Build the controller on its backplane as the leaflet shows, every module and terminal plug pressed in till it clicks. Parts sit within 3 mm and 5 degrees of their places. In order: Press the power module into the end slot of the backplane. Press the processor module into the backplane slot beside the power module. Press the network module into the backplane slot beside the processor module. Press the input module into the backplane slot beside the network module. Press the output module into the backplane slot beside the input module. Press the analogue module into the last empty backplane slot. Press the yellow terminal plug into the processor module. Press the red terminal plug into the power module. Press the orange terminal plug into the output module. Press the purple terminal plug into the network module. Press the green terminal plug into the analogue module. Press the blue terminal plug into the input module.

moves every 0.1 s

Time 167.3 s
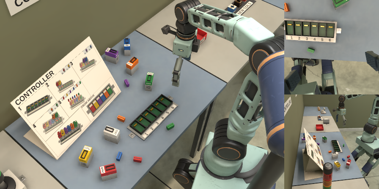C552 R538732460503600497536502593138e580640389

R500500500500500500460
R497502498500500500460
R491504494500500500460
R480509486500503500460
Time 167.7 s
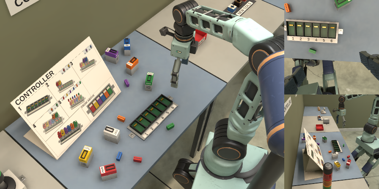C552 R535733458503600497536502593114e580640389

R468514478500506500460
R462518472500509500469
R461518470500511501500
R463517469500512501500
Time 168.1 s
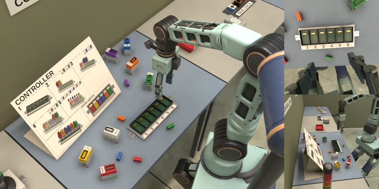C552 R520741445502600497549501587076e576639389

R465516468501513501500
R466516465501514501500
R469515464500514501500
R471514463500514502500
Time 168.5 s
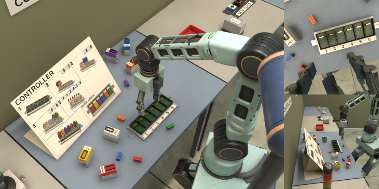C552 R506748430502600498566500575076e572639389

R473513461500514502500
R475512460500514501500
R474513460500515501500
R474514459500515501500
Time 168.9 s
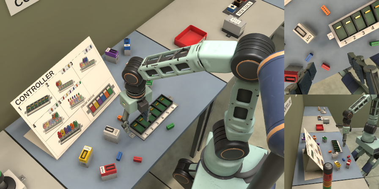C552 R495753412501600499581500558076e567639388

R474513460500514501500
R472514461500513501500
R471515462499513501500
R469515462499512500500
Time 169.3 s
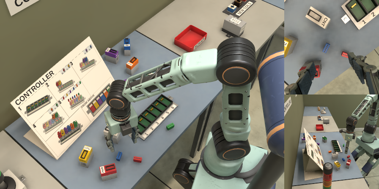C552 R483760395501600500591500541076e556641386

R469515463500511500500
R472514466500509501500
R478511473500506501500
R485508482500504501500
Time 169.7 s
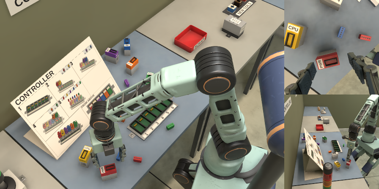C552 R472765381501600501595499530076e544644381

R489505489
R494502494499500501500
R498501498
hold
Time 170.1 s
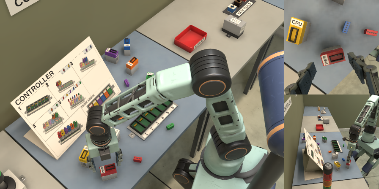C552 R470766379500600500596500529076e541645380

hold
R500501500
R501507501
R502514502
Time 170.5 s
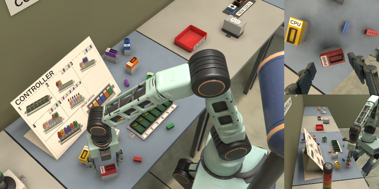C552 R470769379500600500596500529076e540645380

R502519502
R502521501e489505495
R501518500
R500514500500500500460
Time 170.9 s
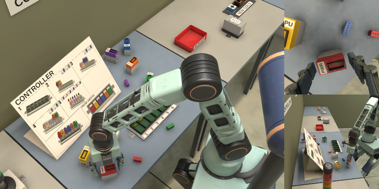C552 R471777380500600500596500529076e536647379

R500509500500500500460
R500505500500500500460
R500502500500500500460
R500501500500500500490
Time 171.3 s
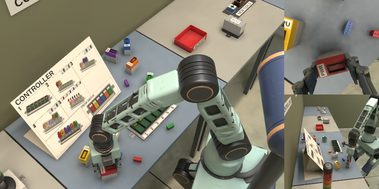C552 R471778380500600500596500529058e534648378

R500501500500500500490
R500501500500500500490
hold
hold
hold
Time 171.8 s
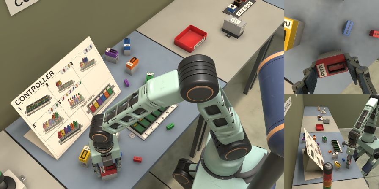C552 R471778380500600500596500529057e534648378

R501492501
R502483503500501500500
R506475510500506500500
R510473518500512500500
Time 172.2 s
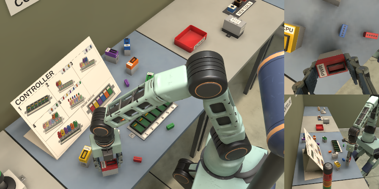C552 R472771383500600500597500523057e539646380

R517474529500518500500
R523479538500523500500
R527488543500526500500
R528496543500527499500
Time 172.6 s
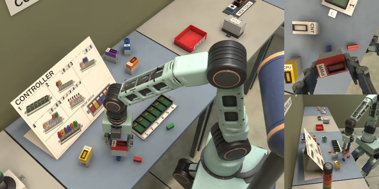C552 R482763399499600499599501488057e551642384

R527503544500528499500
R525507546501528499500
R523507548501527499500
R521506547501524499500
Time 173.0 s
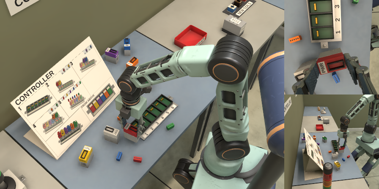C552 R493766420500600499586499449052e554641388

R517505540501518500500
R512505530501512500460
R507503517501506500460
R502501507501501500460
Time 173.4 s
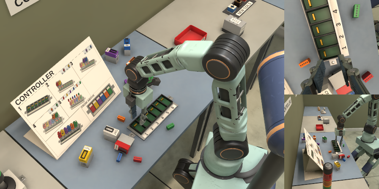C552 R497767431500600499577500436027e552642391

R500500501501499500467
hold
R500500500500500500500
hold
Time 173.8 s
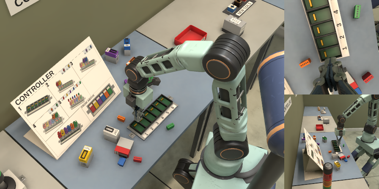C552 R497767431500600500577500437000e552642391

R500499499500500500540
R495495492502499498540
R490490484505497496540
R485485475511494491540
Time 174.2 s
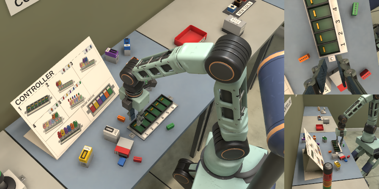C552 R495765427503600503579500438025e553642389

R482481469517491487540
R479482465521488485527
R480487465523488485500
R483497470521490488500
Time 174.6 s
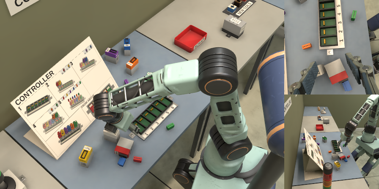C552 R486758412520590539588500453066e545644380

R486506477517491491500
R490519484516492492500
R492529486517492493500
R494532490513493494500
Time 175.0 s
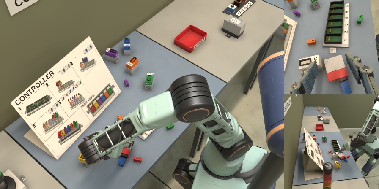C552 R482767404524575562593500464066e530652366

R497528496508495496500
R499521500504498499500
R500514499
R501507500
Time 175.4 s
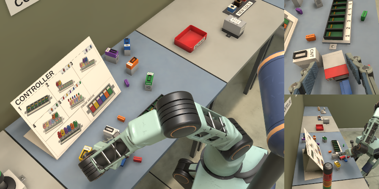C552 R482775404523570567594500467066e522659360

hold
hold
R500500500
R500501500
R500507498
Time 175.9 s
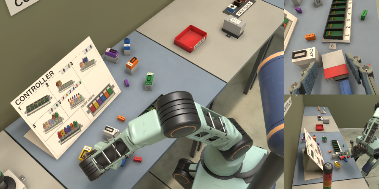C552 R482775404523571567594500467066e522659360

R501515497500499500500
R501519497
R500518499500499500460
R500513499500500500460
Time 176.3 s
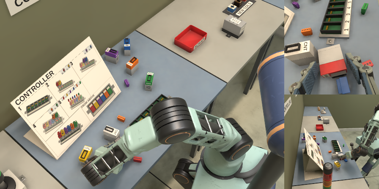C552 R482781403523571567595500468066e518663357

R500508499499500500460
R500505500499500500490
R500505500499500500490
R500505500499500500490
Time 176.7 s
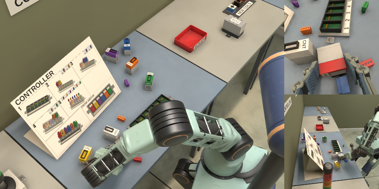C552 R482783403523570568595500468057e518664357

hold
hold
hold
R501493499
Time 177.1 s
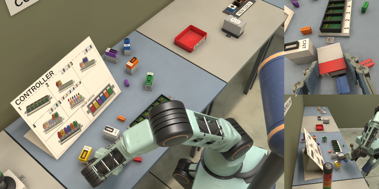C552 R482783403523570567595500468057e518664357

R502481498496500501500
R505469494485500506500
R508465488473501510500
R510468482466501512500
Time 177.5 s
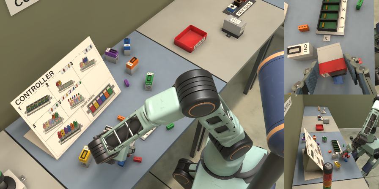C552 R484772400517585550595501468057e533650369

R508475479464500512500
R503482480469500510500
R497488481474500509500
R490496482475500508500
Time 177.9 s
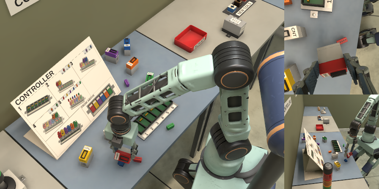C552 R485764390500600501595500468057e554641383

R485500484474500509500
R480507486470500510500
R478514488467500511500
R478523494467500512500e448518524
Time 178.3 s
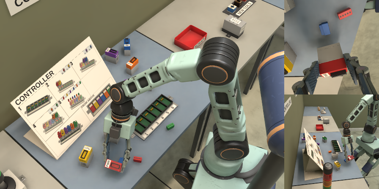C552 R477768384487589457595498468057e547643389

R482528499469501513500e439528534
R489527501477501510500
R495521502487501506500
R500514499
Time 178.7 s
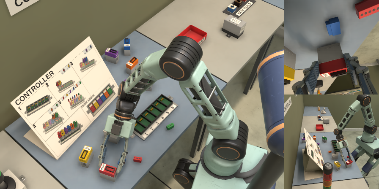C552 R472778384476571433594500467057e526654401

R501508499499500500500
hold
R501504500
hold
hold
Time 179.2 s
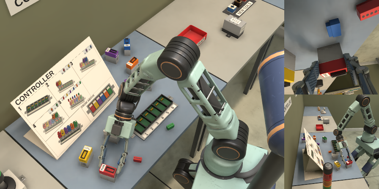C552 R472778384477570432594500467057e525655402

R501504499501500500515
hold
hold
hold
